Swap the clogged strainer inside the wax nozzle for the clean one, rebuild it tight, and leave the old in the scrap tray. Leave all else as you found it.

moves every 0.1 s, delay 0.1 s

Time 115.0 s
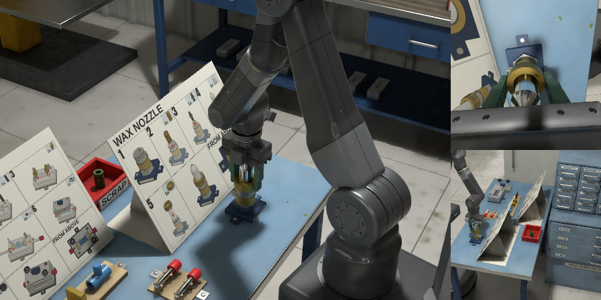C536 R511750568500600500576500435055e526608530

R500500499500556500500
R500500499500556500500
R500500499500555500500
R500500499500555500500
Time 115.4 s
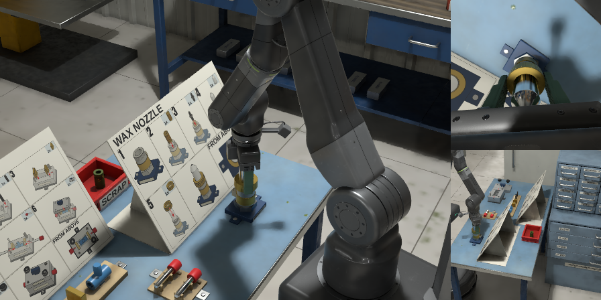C536 R511750568500600500502500400055e526608530

R500500499500555500500
R500500499500555500500
R500500500500555501500
R500500500500555501500
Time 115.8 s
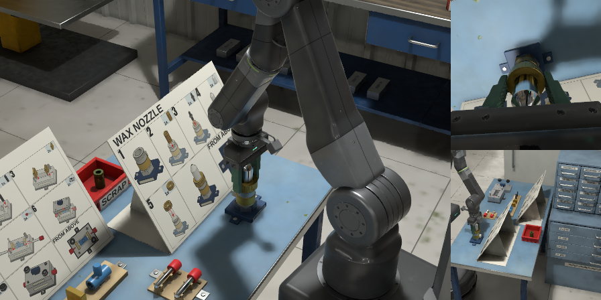C536 R511750568500600500427500431055e526608530

R500500500500555501500
R500500500500555501500
R500500500500555501500
R500500500500556501500
